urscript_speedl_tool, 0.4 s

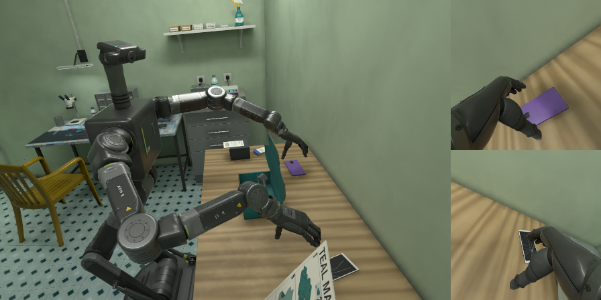R 170 606 603, 13 98 12, 97 -11 -20, 96, tips 15 -11 123, 21 104 124, 4 104 126, -12 105 122, -27 100 105. L 296 624 1156, 2 100 0, -100 2 -7, 96, tips 15 11 124, 21 -104 125, 4 -105 125, -13 -105 122, -27 -100 104. Base. Camera 1548, -4 44 90, 100 8 0

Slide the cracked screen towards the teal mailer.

speedl(in_tool([-0.026, 0.065, 0.016, -0.07, -0.01, 0.68]), a=5) # right
rq_move(0) # right
set_thumb([0.000, 0.000, 0.000]) # right
set_index([0.000, 0.000, 0.000]) # right
set_middle([0.000, 0.000, 0.000]) # right
set_ring([0.000, 0.000, 0.000]) # right
set_little([0.000, 0.000, 0.000]) # right
speedl(in_tool([-0.001, -0.001, 0.000, 0.00, 0.00, 0.00]), a=5) # left
rq_move(0) # left
set_thumb([0.000, 0.000, 0.000]) # left
set_index([0.000, 0.000, 0.000]) # left
set_middle([0.000, 0.000, 0.000]) # left
set_ring([0.000, 0.000, 0.000]) # left
set_little([0.000, 0.000, 0.000]) # left
set_base([0.000, 0.000, 0.000])
